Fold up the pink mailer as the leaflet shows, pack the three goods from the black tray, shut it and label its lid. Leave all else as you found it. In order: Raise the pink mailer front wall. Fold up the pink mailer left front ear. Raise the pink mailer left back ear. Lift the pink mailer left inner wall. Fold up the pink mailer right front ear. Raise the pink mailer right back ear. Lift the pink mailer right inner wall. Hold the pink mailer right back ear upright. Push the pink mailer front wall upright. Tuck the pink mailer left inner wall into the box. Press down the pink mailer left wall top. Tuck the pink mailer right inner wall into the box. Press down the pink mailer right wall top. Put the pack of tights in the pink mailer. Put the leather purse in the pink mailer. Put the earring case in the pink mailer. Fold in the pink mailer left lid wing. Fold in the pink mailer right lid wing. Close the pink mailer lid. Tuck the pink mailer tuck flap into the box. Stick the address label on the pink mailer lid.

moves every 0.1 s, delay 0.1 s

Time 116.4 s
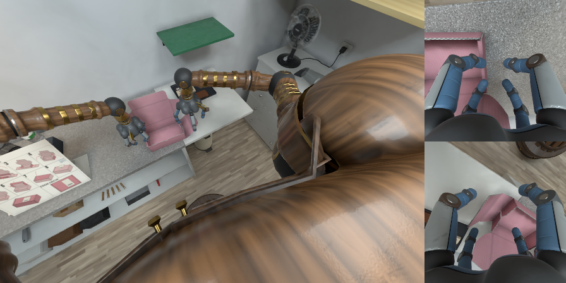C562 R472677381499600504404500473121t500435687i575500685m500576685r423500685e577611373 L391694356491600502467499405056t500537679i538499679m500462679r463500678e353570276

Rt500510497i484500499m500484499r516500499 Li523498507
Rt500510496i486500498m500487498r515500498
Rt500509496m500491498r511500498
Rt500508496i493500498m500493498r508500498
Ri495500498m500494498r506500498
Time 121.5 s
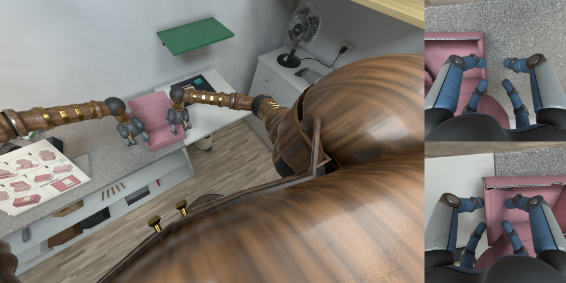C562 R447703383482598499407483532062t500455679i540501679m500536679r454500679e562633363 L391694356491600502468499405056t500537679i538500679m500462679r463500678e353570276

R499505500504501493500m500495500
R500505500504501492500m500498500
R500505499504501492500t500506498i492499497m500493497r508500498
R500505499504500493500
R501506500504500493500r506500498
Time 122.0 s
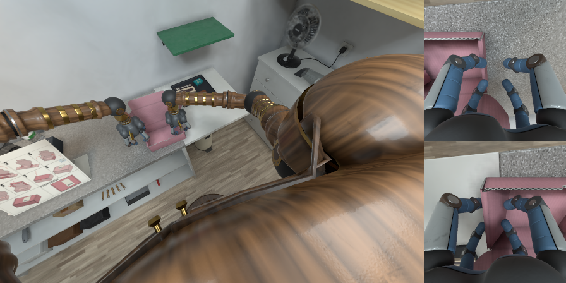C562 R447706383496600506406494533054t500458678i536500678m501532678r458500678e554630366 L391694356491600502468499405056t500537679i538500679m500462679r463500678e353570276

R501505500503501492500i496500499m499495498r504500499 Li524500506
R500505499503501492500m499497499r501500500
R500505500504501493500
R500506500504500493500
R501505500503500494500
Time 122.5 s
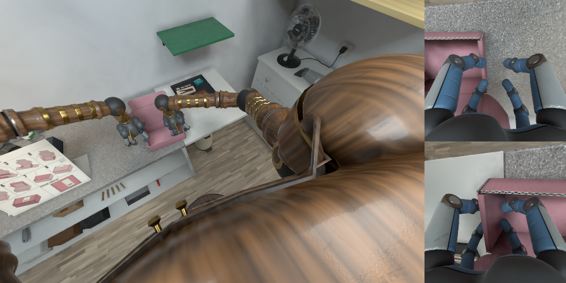C562 R447709383509599513406504533046t500461677i531500676m501527676r461500677e545628368 L391694356491600502468500405056t500537679i539500679m500462679r463500678e353570276

hold
hold
R502500500499500502500e502498501
R502500500498500504500
R502501501497500505500
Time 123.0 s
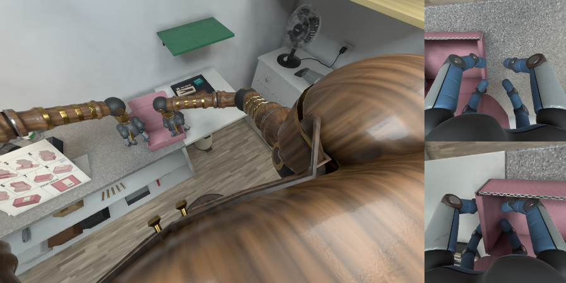C562 R448710383511598514406506533047t500461677i531500676m501528677r461500677e543627368 L391694356491600503468500405056t500537679i539500679m500462679r463500678e353570276

R503501501497500506500 Li523500507
R503501500497500506500
R502501500497499506500 Li522501507
R502501500496499507500
R503501501496500508500r501500500
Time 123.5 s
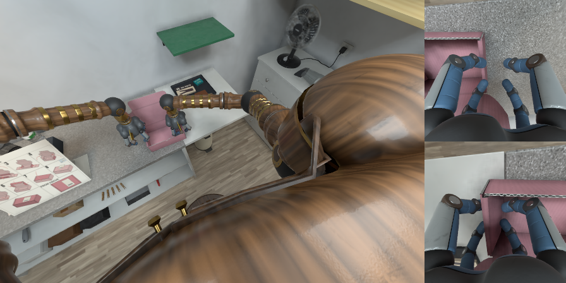C562 R448710383500600509405497532047t500461677i531500676m501528677r461500677e550630367 L391694356491600503468500405056t500537679i538500679m500462679r463500678e353570276

R503501501496500509500t500501499i498500499m499497498r502500499
R503501501496499509500t500502500i497500499m499495498r503500499
R503500501496499508500t500505499i494500498m499492497r506500498
R503499501496500508500i494500498m499492497r506500498
R503500501496500507500t500505499i492499498m499490497r507500498
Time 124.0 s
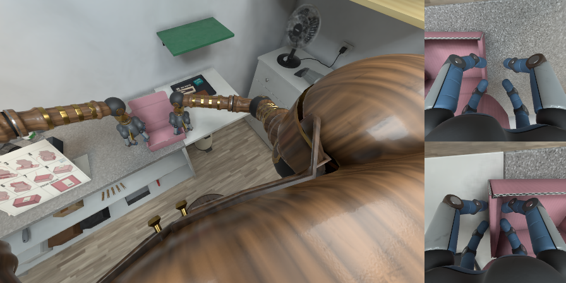C562 R449711384485599501406485532042t500465676i529501676m501526676r465500676e561634363 L391694356491600503468500405056t500537679i538500679m500462679r463500678e353570276

R503500501497500506500t500505499i492499497m499489496r506500498
Rt500505498i491499496m499488495r507500498e505500500
Rt500505499i490499496m498487494r507501498 Li521501506
R501499501t500505498i488499495m498486493r508501497
Rt500505498i488499494m498485492r509502496
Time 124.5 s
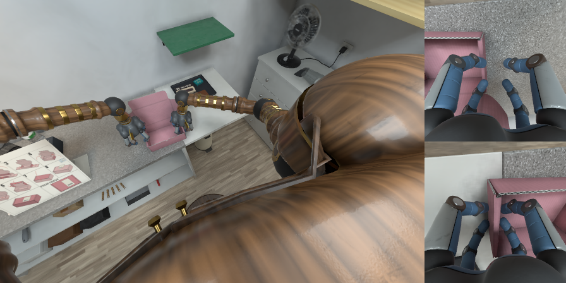C562 R449711384478598498408480532035t500469676i526501676m502524676r470499675e566636361 L391694356491600503468500405056t500537679i539500679m500462679r463500678e353570276

Rt500506497i487498494m498484492r510502496
R501499500500500501500m498484491r511502495
R501499500499500502500t500507497i486498493m497483491r512502495
R501499500499500502500t500508496i485497492m497482490r513503494
R501500500499500502500i485497492r514503494
Rt500509496i484497491m496481489r515504493
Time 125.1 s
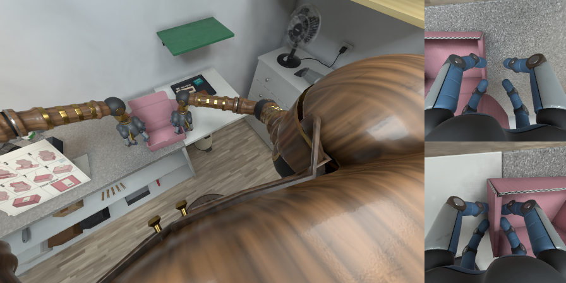C562 R449711384475597497408478533033t500470675i524502675m502522676r471498675e567637360 L391694356491600502468500405056t500537679i538500679m500462679r463500678e353570276

R501499500i483497490m496480488r516504492 Li520501506
Rt500510496i482497490m496479488r516505492
Rt500510495i481496489m496478486r517505491
Rt500511494i481496489m496477486r518505490
R500499499500499500500t500511494r519505490
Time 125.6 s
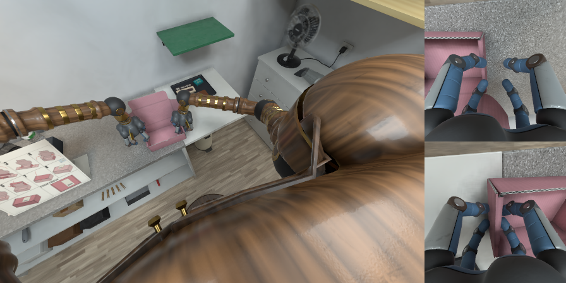C562 R449711384475597496408478533029t500472675i522501674m502520675r472498674e567637360 L391694356491600502468500405056t500537679i538500679m500462679r463500678e353570276

R500499499500499499500t500511494i483497490r520505489
Ri484498491m497480488r520506489
R500499499500500501500t500510495i484498491m497481488r521506488 Li520500506
R500499499499500502500t500511494m497481487r521506487
R499499498r521506487
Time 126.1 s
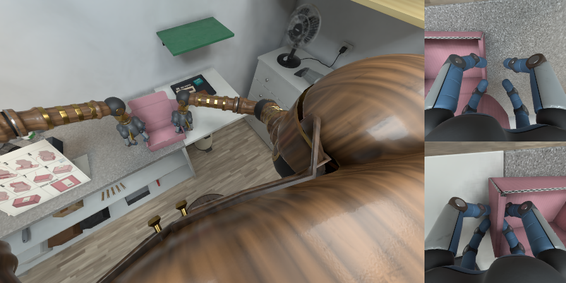C562 R449711384476597497408478533018t500476673i515500671m501514672r476498673e567636360 L391694356491600502468499405056t500537679i538501679m500462679r463500678e353570276

Ri487500491m499483488r516502491
hold
Rr516503491 Li520499507
R499499498501500498500
R500500498503500495500i487499491r513506492 Li520498507
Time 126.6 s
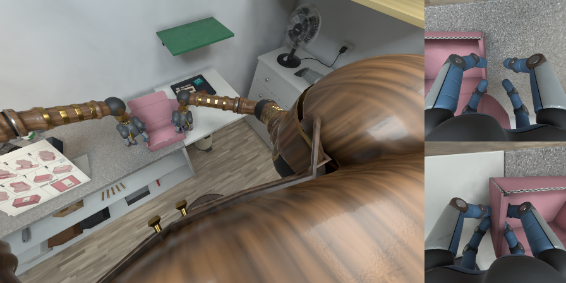C562 R449711384476597496408479533014t500478671i513501670m501512671r480495671e567637360 L391694356491600502468499405056t500537679i538501679m500462679r463500678e353570276

R501500499504500492500r511507493
R503500500504501491500r510508494
R502501501505501490500m499483488r509508495
R502502501506501487500i487498491
R501502501507501486500 Li520500506
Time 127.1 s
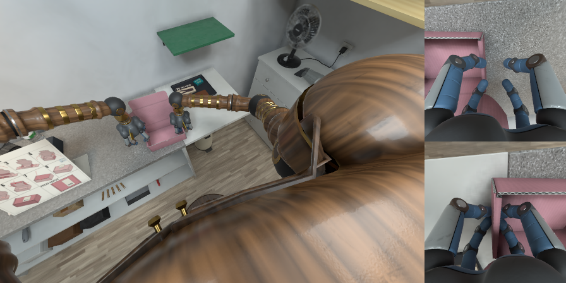C562 R450711384493600505406491532013t500479671i513501669m501511670r482496670e560633364 L391693356491600502468500405056t500537679i538499679m500462679r463500678e353570276

R501503501507501487500m499483488
R501504501506501488500e470489507
R502504501505501489500r508508495 Li519501506
R502504502503501493500i487497492
R503504502i488499492m498484489r511504492
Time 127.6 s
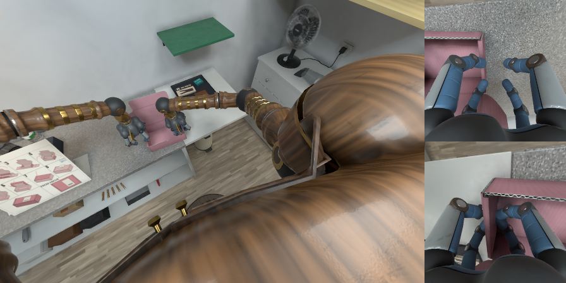C562 R450712385513598515406508533013t500479671i513501669m502511670r482496670e545628368 L391694356492600503468500405056t500537679i538499679m500462679r463500678e353570277

hold
Rr511505493 Li519501506
Rr511504493
R504502502t500504498i491499495m497489493r508504496
R503500502t500496502i505499503m497504501r496504502
R503498502t500487507i520499509m497521508r484504508
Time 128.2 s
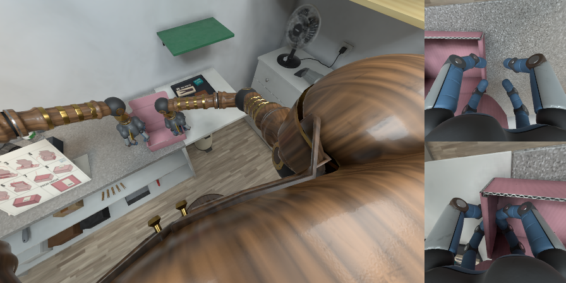C562 R450712385514598515406508534013t500478671i513501669m503511670r482495670e543627368 L391694356492600503468500405056t500537679i538500679m500462679r463500678e353570277

R503496501500500500500t500484507i524499510m497526509r480504509 Li519501505
R502494500499500502500i519499507m498524507r483503507
R501493500499500503500m500512503r492502503
R500481499498500505500t500499500m500503500
R500463499497500506500 Li518500506
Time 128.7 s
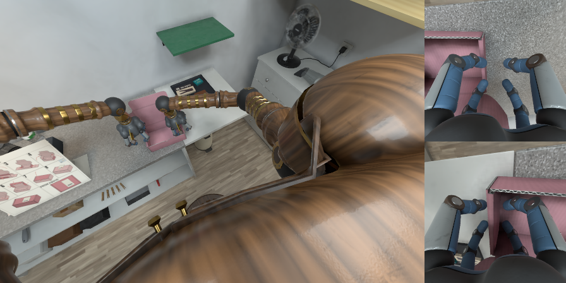C562 R451710385512598514406507534057t500462679i537500679m500538679r462500679e546627368 L391694356491600502468499405056t500537679i538501678m500462679r463500678e353570276

R506456502497499505500m500499500e517485509
R514460506498499503500e519483509
R515473507
R507489503 Li518501507
hold
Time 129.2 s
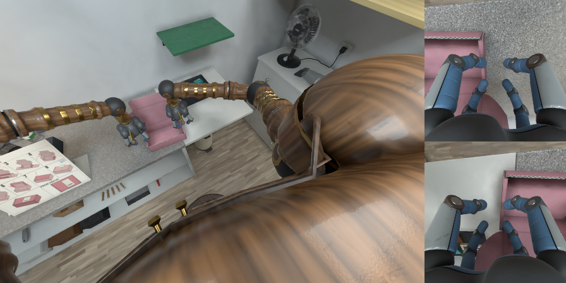C562 R455691387504599511405500533056t500462679i538500679m500538679r462500679e556621371 L391694356491600502468499405056t500537679i538500678m500462679r463500678e353570276

hold
R500500499 Li519500507
R502502498500502499500
R503505496500503499500
R502508497
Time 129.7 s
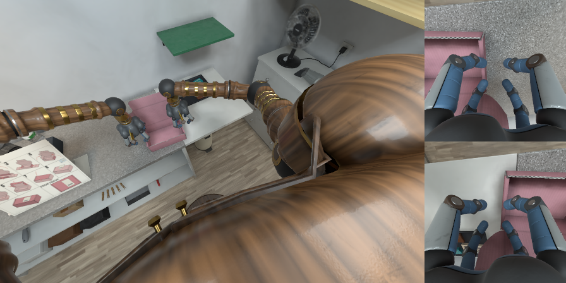C562 R456691386505599510406501534056t500462679i538500679m500538679r462500679e556622371 L391694356491600502468500405056t500537679i538500679m500462679r463500678e353570276

R501509499
R500509499
R500507499
R501507501
Ri504500502
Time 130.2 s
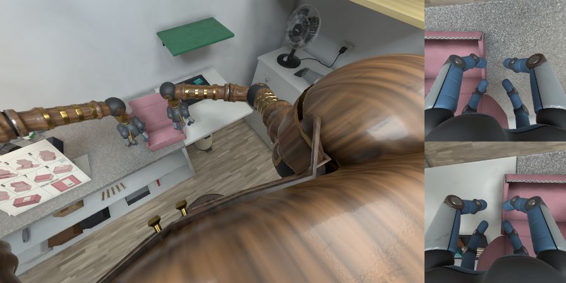C562 R456694386505599510406501535056t500462679i535500677m500538679r462500679e556624371 L391694356491600503468500405056t500537679i538499679m500462679r463500678e353570277

R501505502i505500503
hold
Ri506500504
R501509501 Li519501506
R501512501i507501505
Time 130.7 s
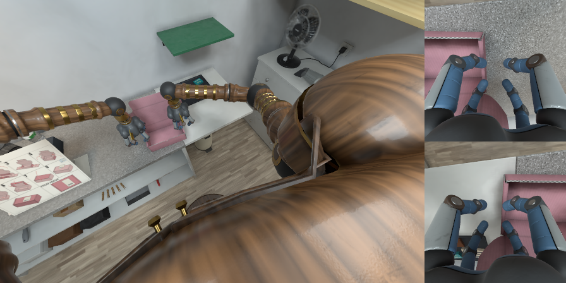C562 R455694386505599509406501535056t500462679i535500676m500538679r462500679e556624371 L391694356491600503468500405056t500537679i538500679m500462679r463500678e353570277

R502515502
R502518502i509501506 Li519502506
Ri511502507m502501500
R503517503i513503508m503502501
Ri514504508m504502501 Li519503506
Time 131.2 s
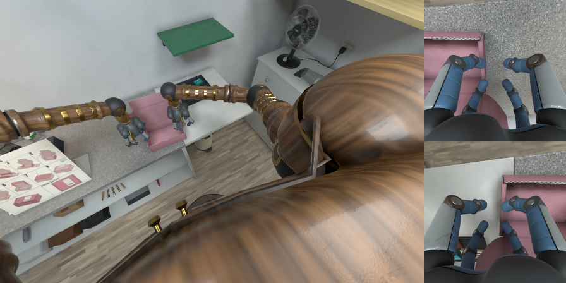C562 R455695386504600508406501535054t500462679i532498675m497536678r462500679e556625371 L391694357491600503468500405056t500537679i538499679m500462679r463500678e353571278

R504517503i516504509m505502502 Li519503506
R504514503i517505509m505503502 L500508499t500498500i506502504m500503500r502500501
R504499503i518505510m506503502e499496503 L500497499t500492500i497501501m500508500r507500500
R507484503i518505510e503489507 L500485498500502503500t500493500i495501500m500510500r506500500
R525478506506494499500i517504507m500501500e524486505 L501475495503513500500i492501499m500505500r505500500
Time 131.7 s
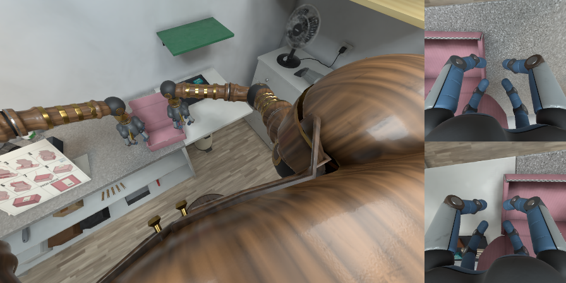C562 R456693386505600508406502535057t500462679i540501681m503539679r462500679e556623370 L391692356491600502467499405047t500533679i538500680m500466679r466500679e353569276

R545477509510488500500i503500500m497499499e547483501 L502469490506524498500t500496500i492500499m500504500r505500500
R555481515511486501500i490497495e557482497 L503469487507529497500t500498499i495500498m500504498r503500499
R553489522510485501500i488497494e555482494 L502471488507530496500t500491496i487500494m500514494r513500494
R544501534510485500500i491498495e547483493 L500475491507529495500t500498500i496500499m500503499r503500499
R534511544510485500500e536486492 L498476493506529495500t500495498i490500496m500508496r509500496
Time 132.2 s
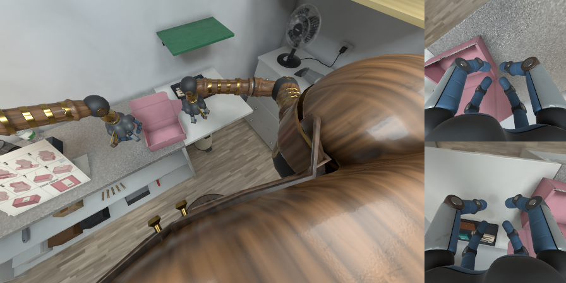C562 R480684396499597526401496512056t500462679i541500680m500538679r462500679e581615370 L392677352500599516428511431027t500524676i524500676m500478676r477500676e345558263

R519516550509485500500e521489496 L496477494506530495500t500492496i487500494m500512494r512500494
R505514553510485500500 L495475495507530495500t500503502i505500503m500494503r495500503
R488510551511485501500 L494475494507529495500i510500505e489504470
R476506549510485501500 L493475494506529495500e491509475
R469504546510486501500 L491476496506529496500t500503501e492515478
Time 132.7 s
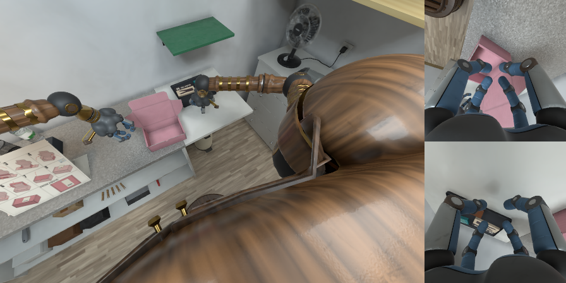C562 R482692427488590542402497479056t500462679i538500678m500538679r462500679e589608369 L390662348521595522404525488033t500527679i526500678m500474678r474500678e338556242

R467504545510487501500 L489477499507529496500e494518483
R466504544509487502500 L489477500506529495500e496522490
R467503543509487502500 L489477500506528495500e498521496
R478501528507492502500 L493485499504518497500e499515499
R491499509503497501500 L499495499502507499500e500509502
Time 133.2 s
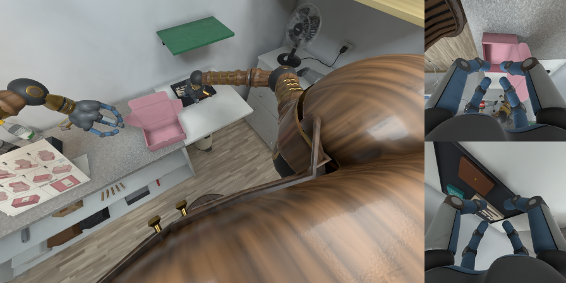C562 R467693449477583551409500458056t500462679i538500678m500538679r462500679e577606374 L385649348538591518411530535035t500528679i528500679m500472679r473500679e336562235

hold
L502500498
hold
hold
L500501500
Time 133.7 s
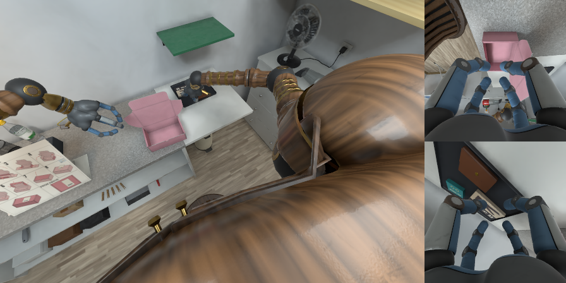C562 R465694450476582552410500457056t500462679i538500678m500538679r462500679e575607375 L385650348539590518412530538035t500528679i528500679m500472679r473500679e335565235

L499501500
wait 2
R501499499
hold
Rt500485501i508500500m500509500r506500501
Rt500477505m500515504r511500498
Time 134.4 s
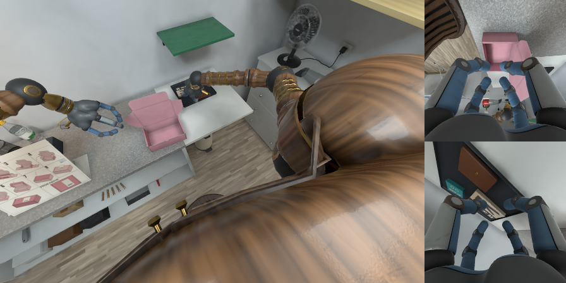C562 R465694450476582552410500457056t500462679i538500678m500538679r462500679e575607374 L385650348539590518412530538035t500528679i528500679m500472679r473500679e336565235

Rt500476503i509500500m500515503r514500494
Rt500476502i510500501m500515503r514500494
Rt500480499i510500500m500515501r514500493
Rt500481498i510500500m500514501r513500493
Rt500483496i508500500m500513500r513500492
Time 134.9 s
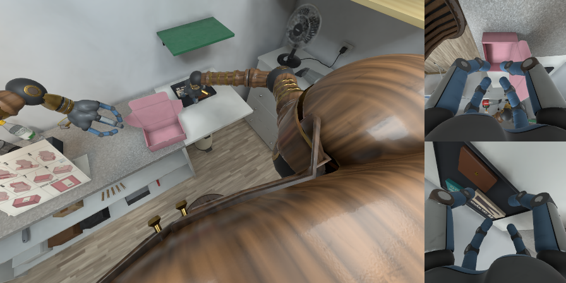C562 R465694450476582552410500457117t500424682i553500679m500561682r482500672e575607374 L385650348539590518412530538035t500528679i528500679m500472679r473500679e336565235

Rt500488497m500512499r512500491
Rm500512499r512500491
Rm500511499r511500491
Rm500511498r511500490
Rm500510498r510500490
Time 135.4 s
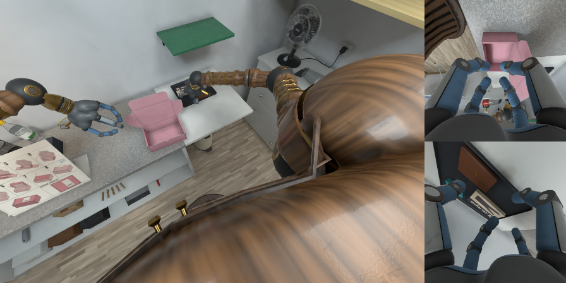C562 R465694450476582552410500457148t500410679i559500679m500578682r498500660e575607374 L385650348539590518412530538035t500528679i528500679m500472679r473500679e336565235

Rm500509497r510500489
Rm500506498r509500489
Rr509500489
R501499499r508500489
Rr508500488
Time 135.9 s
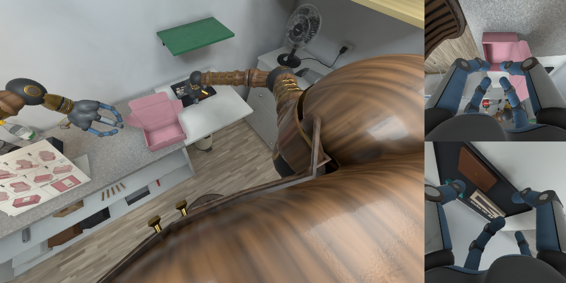C562 R465694450476582552410500457160t500410679i559500679m500589679r515500642e575607374 L385650348539590518412530538035t500528679i528500679m500472679r473500679e336565235

Rr507500488
R501499498r506500488
Rr506500488
R501499499r505500489
Rr503500491 B504500500
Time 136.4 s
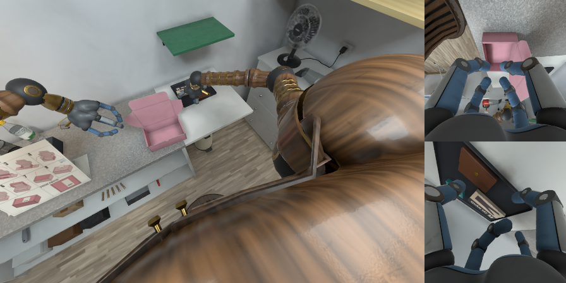C562 R465694450476582552410500457160t500410679i559500679m500590679r524500626e576607374 L385650348539590518412530538035t500528679i528500679m500472679r473500679e336565235

Rr501500493 B512500500
Rr500500495 B522500500
R499502501500500500500r499500496 B529500499
R499502502 B534500499
B535500500
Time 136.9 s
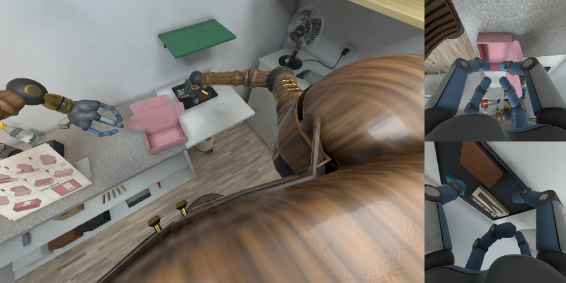C562 R465693451476582552410500457160t500410679i559500679m500590679r526500615e574607376 L384650350539590518412530538035t500528679i528500679m500472679r473500679e335566237

B532500500
B526500500
B518500500
B509500500
hold
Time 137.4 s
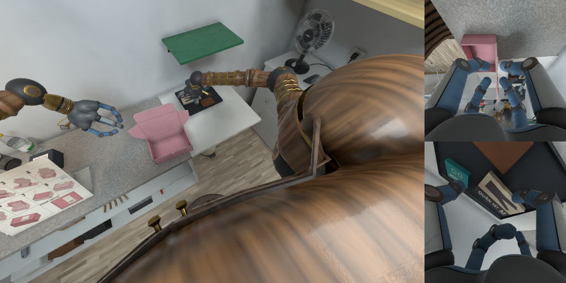C562 R466694449476582552410500457160t500410679i559500679m500590679r526500614e577607373 L385650347539590518412530538035t500528679i528500679m500472679r473500679e336565233

hold
R500499499
hold
hold
hold
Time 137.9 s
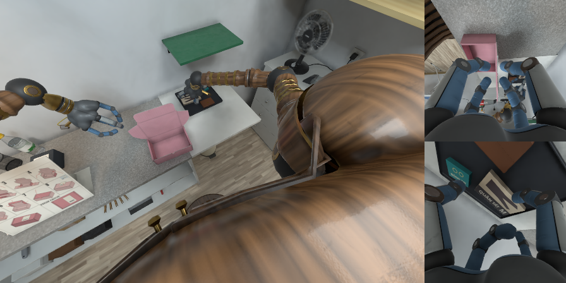C562 R465693451476582552410500457160t500410679i559500679m500590679r526500614e575607375 L385650349539590518412530538035t500528679i528500679m500472679r473500679e335565236

hold
hold
Ri498500500
Ri494500502
Ri494500502
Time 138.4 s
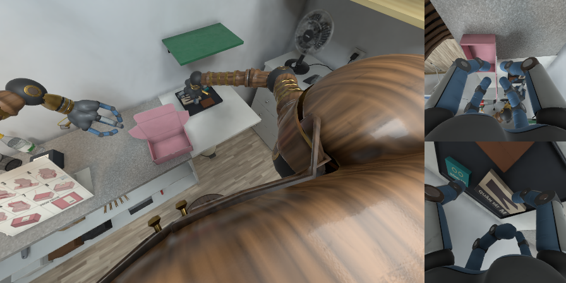C562 R465693450476582552410500457160t500410679i559500679m500590679r526500614e576607374 L385650348539590518412530538035t500528679i528500679m500472679r473500679e336565235

Ri485500496
Ri485500496
Ri485500496
Ri486500495
Ri486500494
